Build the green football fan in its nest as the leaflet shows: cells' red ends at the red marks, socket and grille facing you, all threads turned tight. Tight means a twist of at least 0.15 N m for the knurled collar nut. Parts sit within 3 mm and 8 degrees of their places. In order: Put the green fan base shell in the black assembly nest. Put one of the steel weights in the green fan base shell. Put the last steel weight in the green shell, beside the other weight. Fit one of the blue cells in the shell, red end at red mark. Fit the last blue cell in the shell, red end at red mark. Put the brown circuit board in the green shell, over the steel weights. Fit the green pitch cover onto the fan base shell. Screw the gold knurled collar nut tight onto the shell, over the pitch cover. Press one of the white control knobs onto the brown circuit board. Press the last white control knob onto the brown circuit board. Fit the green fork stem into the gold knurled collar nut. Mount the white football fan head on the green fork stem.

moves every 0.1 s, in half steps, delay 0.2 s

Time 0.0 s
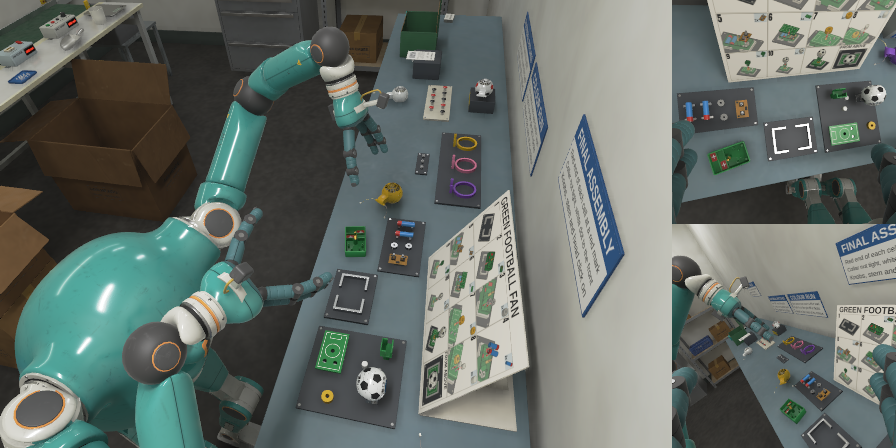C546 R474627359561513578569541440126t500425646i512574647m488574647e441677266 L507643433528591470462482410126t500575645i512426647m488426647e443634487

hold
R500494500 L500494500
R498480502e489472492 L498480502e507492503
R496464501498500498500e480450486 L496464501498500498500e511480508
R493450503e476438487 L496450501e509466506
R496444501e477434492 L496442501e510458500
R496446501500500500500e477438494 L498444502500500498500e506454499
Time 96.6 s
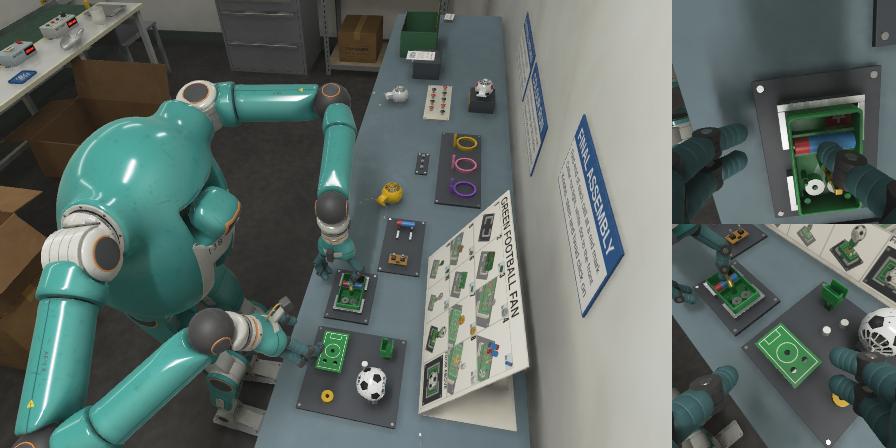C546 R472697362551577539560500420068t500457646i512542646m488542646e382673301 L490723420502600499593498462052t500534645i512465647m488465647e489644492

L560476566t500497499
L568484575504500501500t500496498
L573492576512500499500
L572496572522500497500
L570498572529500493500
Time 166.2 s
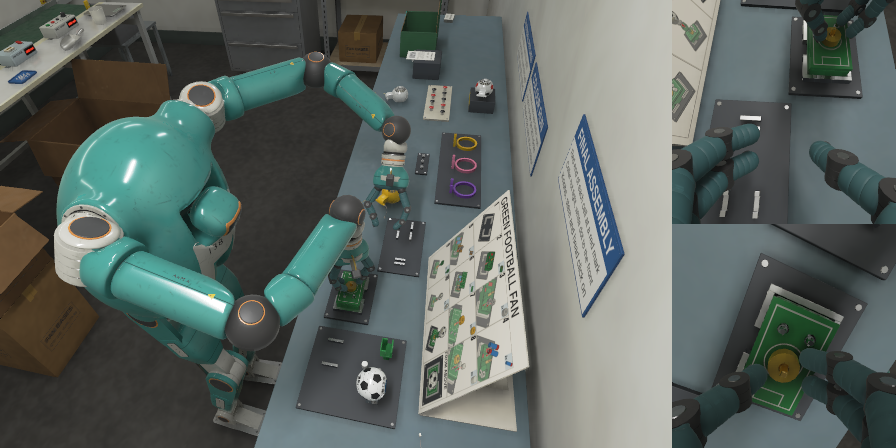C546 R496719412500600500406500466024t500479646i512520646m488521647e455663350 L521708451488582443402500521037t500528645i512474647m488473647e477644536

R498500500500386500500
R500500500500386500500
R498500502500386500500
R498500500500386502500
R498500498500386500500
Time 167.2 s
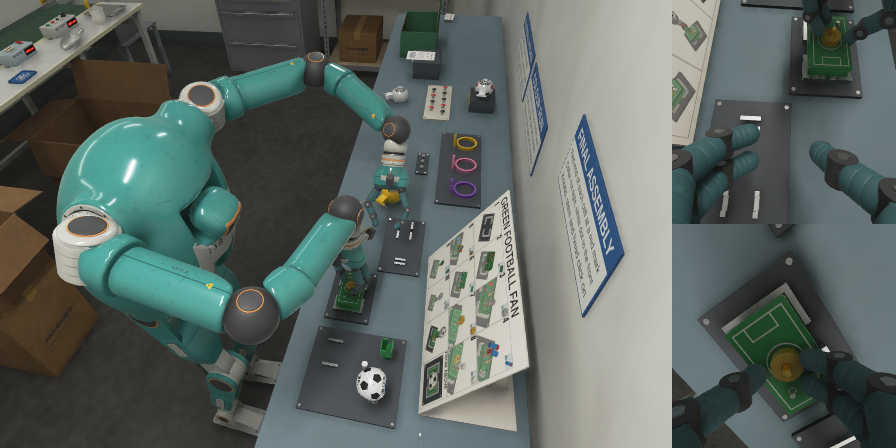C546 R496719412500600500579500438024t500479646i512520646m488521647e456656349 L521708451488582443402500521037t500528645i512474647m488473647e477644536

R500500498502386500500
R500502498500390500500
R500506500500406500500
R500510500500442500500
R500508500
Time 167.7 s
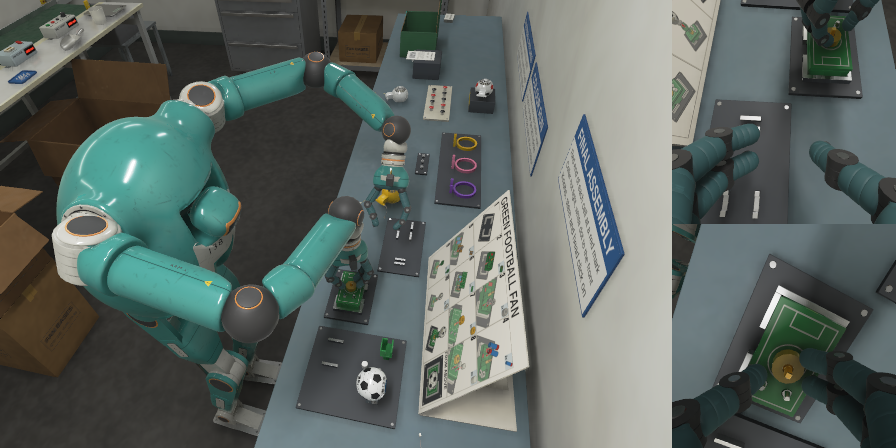C546 R496719411500600500593500536024t500479646i512520646m488521647e456653349 L521707451488582443402500521037t500528645i512474647m488473647e477644536

R500506500
R500502500
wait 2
Rt500506499i500495500m500494499
hold
Rt500505500m500494500
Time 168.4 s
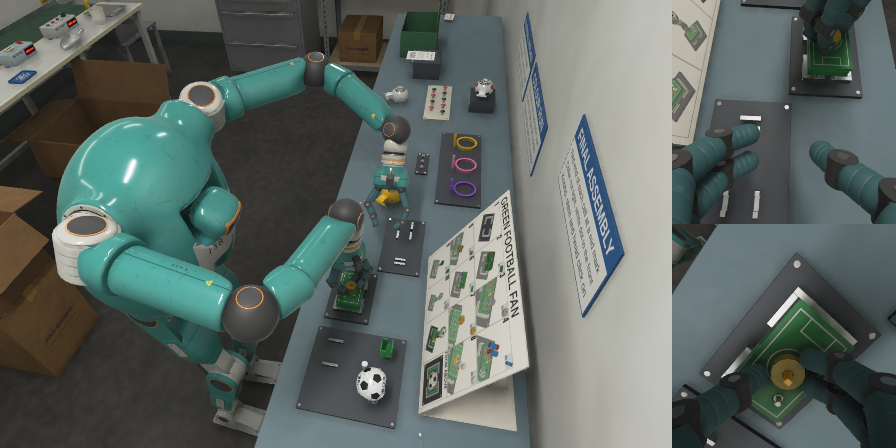C546 R496721412500600500586500551024t500479646i512520646m488521647e456654349 L521708451488582443402500521037t500528645i512474647m488473647e477644536

Rt500499500i500498500m500500499
Rt500505498i500496498m500495498
Rt500511495i500492497m500491496
Rt500515494i500489496m500487496
Rt500510497i500493498m500492498
R500500500500522500500t500509497
R500500500500560500500m500492497
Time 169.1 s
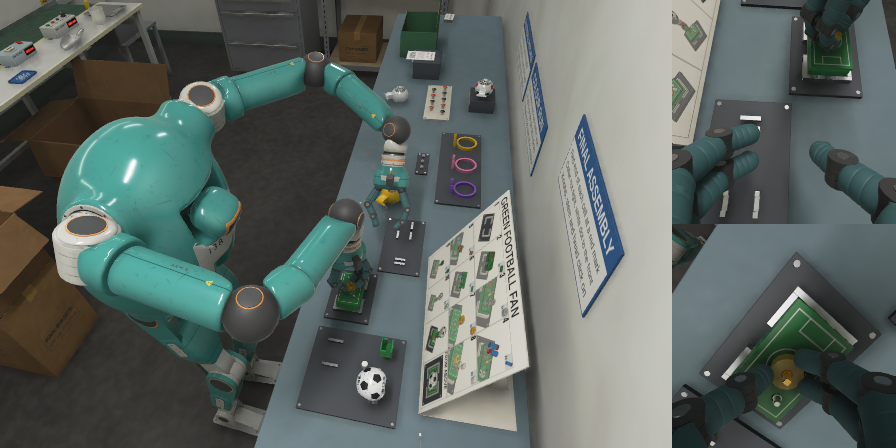C546 R496721411500600500586500551015t500484645i512515646m488517646e456654349 L521708451488582443402500521037t500528645i512474647m488473647e477644536

R500500502500590500500
R500500502500606500500
R500500502500612500500e498516500
R500500502500612500500
R500500500500614500500
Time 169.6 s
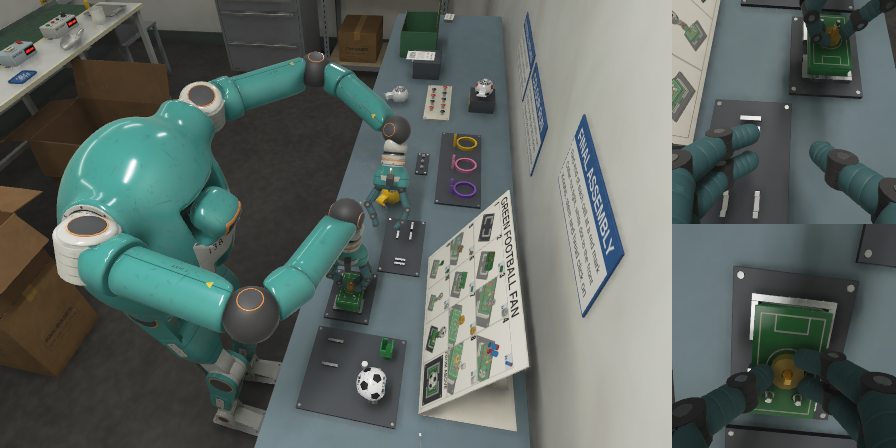C546 R496721412500600500599500484015t500484645i512515646m488517646e456655349 L521708451488582443402500521037t500528645i512474647m488473647e477644536

R500500500500614500500
R500500502498614500500
R500500502498612500500
R500500500500612500500
R500500500500612498500
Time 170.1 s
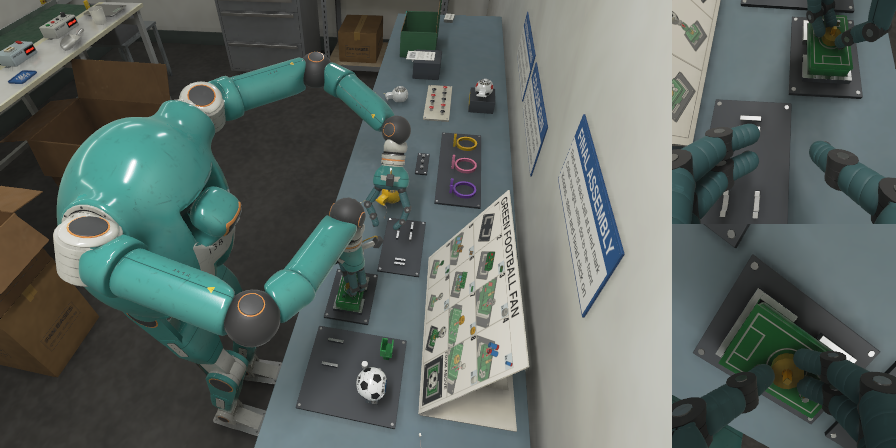C546 R496721412500600500534500406015t500484645i512515646m488517646e456658350 L521707451488582443402500521037t500528645i512474647m488473647e477644536

R500500500500614500500i500492497
R500500500500614500500t500511496i500491497m500490497e497520503
R500500500500614500500t500512495i500490496m500489496
R498500500500614500500t500513494
R498500500500612500500i500490496
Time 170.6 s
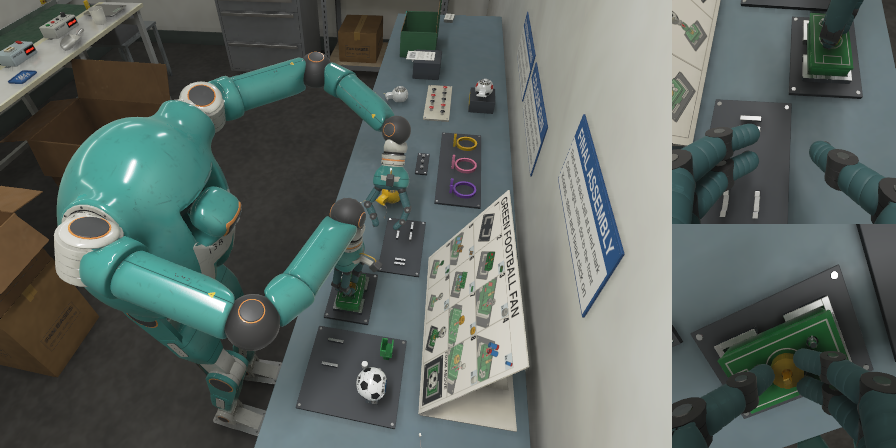C546 R497721412500600500435500424015t500484645i512515646m488517646e455662350 L521708451488582443402500521037t500528645i512474647m488473647e477644536

R498500500500614500500
R498500500500614500500
R499500502500612500500
R498500502500612502500
R498500500500614502500
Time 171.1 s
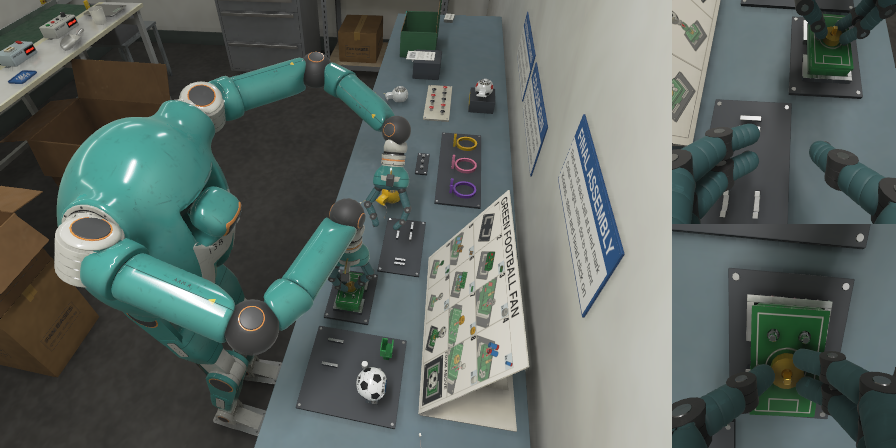C546 R497721411501600500402501520014t500484645i512515646m488516646e454666350 L521708451488582443402500521037t500528645i512474647m488473647e477644536

R498500500500610500500e494524508
R498500500500602500500
R498500502500578500500
R500502500500484500500t500510497i500494498m500492498 L500500500
Rt500503500i500498499m500496499
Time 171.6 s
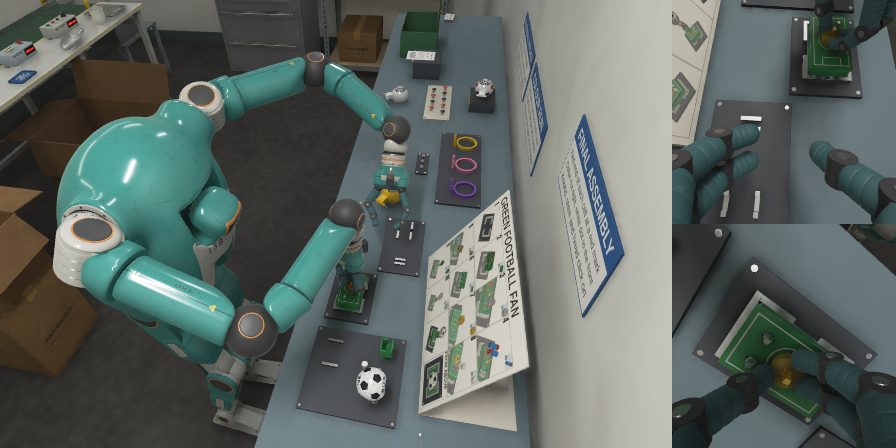C546 R496720411500600500462500593011t500486644i512513646m488516646e452671351 L521707451488582443402500521037t500528645i512474647m488473647e477644536

hold
Rt500503499i500497499m500495499
hold
R500504500t500504499m500495498
R502500500t500501500i500499500m500497499
R502498500498490502500t500495501i500505501m500503500
R502496500500456502500t500490502i500508501m500506501
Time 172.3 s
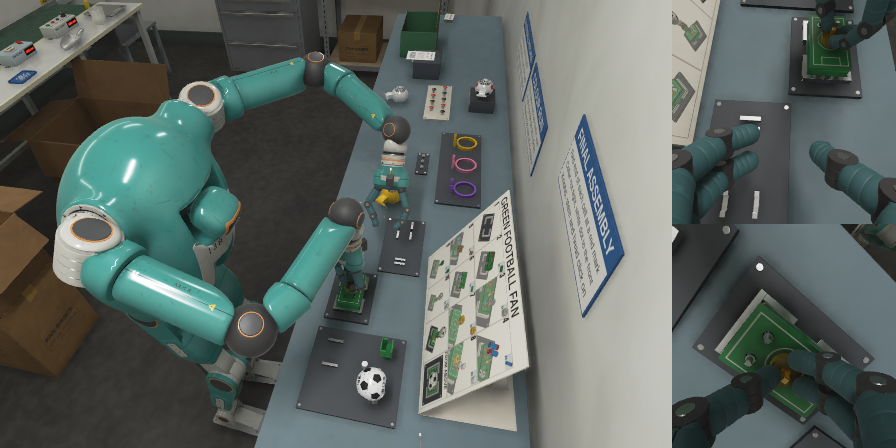C546 R496720411501600500450500587006t500489643i512511645m488514646e453671351 L521707451488582443402500521037t500528645i512474647m488473647e477644536

R502498500500418500500t500490502i500509501m500507501
R502500500500394500500t500492502i500506501m500505501
R500500502500386502500t500497501
R500504502502388500500
R500510502502402500500
